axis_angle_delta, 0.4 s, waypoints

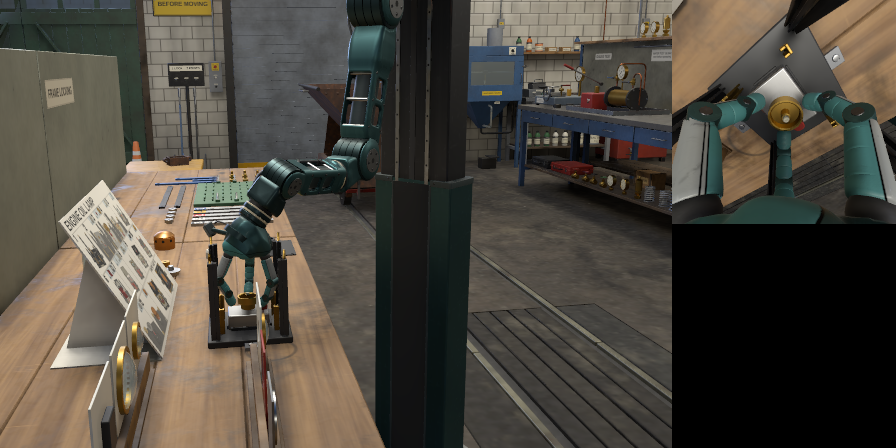R 487 2 74, -2 -11 -99, -96 28 -1, 48, tips 0 -32 152, 28 16 152, -28 16 153. Base. Camera 1306 969 517, -73 -65 -23, -66 75 -1

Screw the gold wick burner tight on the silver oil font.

position: 0.0 0.0 -0.1; rotation: 0.11 0.21 -0.97 2.1; gripper: 3.8; thumb: 0.0 0.4 0.0; index: -0.4 -0.2 0.0; middle: 0.5 -0.3 0.0
base: 0.0 0.0 0.0
